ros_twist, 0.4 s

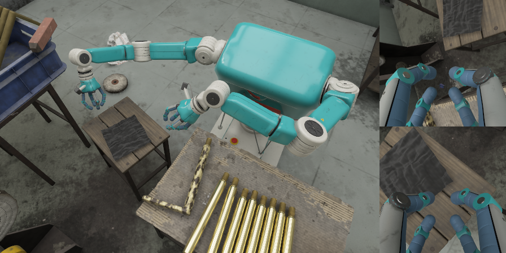R 516 -624 594, 33 31 -89, -33 -85 -41, 32, tips 0 -23 123, 23 0 123, 0 23 123, -23 0 123. L 520 -225 745, 32 -61 -72, -95 -21 -24, 27, tips 0 20 123, 20 0 123, 0 -20 123, -20 0 123. Camera 936 76 1489, -49 -26 -83, -48 88 0

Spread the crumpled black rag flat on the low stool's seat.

right_twist: {linear: {x: -0.012, y: -0.001, z: 0.033}, angular: {x: 0.00, y: -0.02, z: -0.04}}
right_gripper: {position: 0.033}
right_thumb: {thumb_x: 0.000, thumb_y: 0.000, thumb_z: 0.000}
right_index: {index_x: 0.000, index_y: 0.000, index_z: 0.000}
right_middle: {middle_x: 0.000, middle_y: 0.000, middle_z: 0.000}
right_ring: {ring_x: 0.000, ring_y: 0.000, ring_z: 0.000}
left_twist: {linear: {x: 0.000, y: 0.000, z: 0.000}, angular: {x: 0.00, y: 0.00, z: 0.00}}
left_gripper: {position: 0.027}
left_thumb: {thumb_x: 0.000, thumb_y: 0.000, thumb_z: 0.000}
left_index: {index_x: 0.000, index_y: 0.000, index_z: 0.000}
left_middle: {middle_x: 0.000, middle_y: 0.000, middle_z: 0.000}
left_ring: {ring_x: 0.000, ring_y: 0.000, ring_z: 0.000}
